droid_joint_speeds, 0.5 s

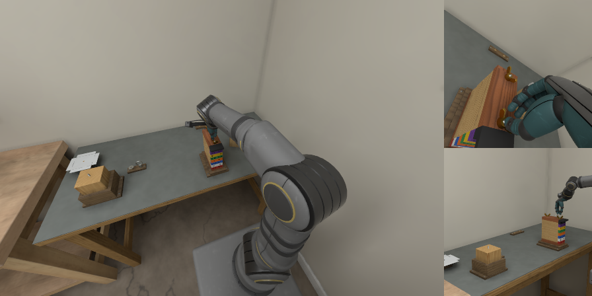R joints 111 4 119 103 -29 51 45, 494 -1 225, -1 0 -100, 91 -42 -1, 8, tips 13 30 103, 20 51 105, 5 51 104. Torso joints 474. Base. Camera 17 131 631, 68 -24 -69, -34 -94 0

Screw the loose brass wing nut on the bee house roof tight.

[-0.99, 1.10, -0.63, -0.39, 0.09, 0.47, -2.05, 0.81, -0.001, -0.009, 0.004, 0.000, 0.004, 0.002, 0.001, 0.004, 0.003, 0.000, 0.000, 0.000, 0.000]
